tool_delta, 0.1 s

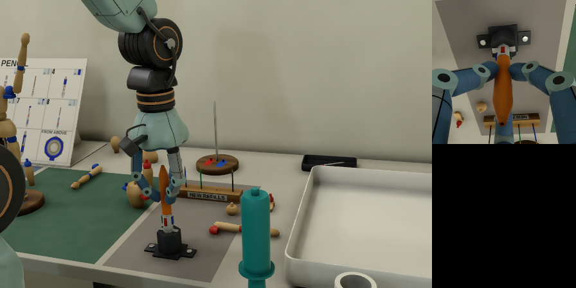R -101 329 697, 1 100 0, -60 0 80, 10, tips 0 -15 146, 10 8 146, -10 6 145. Base. Camera 1202, -1 33 94, 100 4 0

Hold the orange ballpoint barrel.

R501500499499501559490t500519490i479485484m521488485 B500500500
